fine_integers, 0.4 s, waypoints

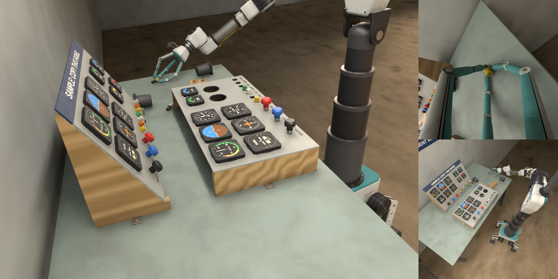R 609 -646 815, 85 12 -51, -51 -7 -86, 24, tips 0 -19 199, 17 7 199, -17 7 199. Base. Camera 1014 845 1392, -34 -78 -53, -89 44 -8
60934,-64552,81504,-16827,14634,-8336,2433,0,-1869,19947,1721,674,19908,-1733,653,19918,0,0,0

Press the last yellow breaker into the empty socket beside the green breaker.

60927,-64531,81201,-16839,14651,-8327,1130,0,-1344,19906,1106,605,19912,-989,532,19963,1,-18,-1
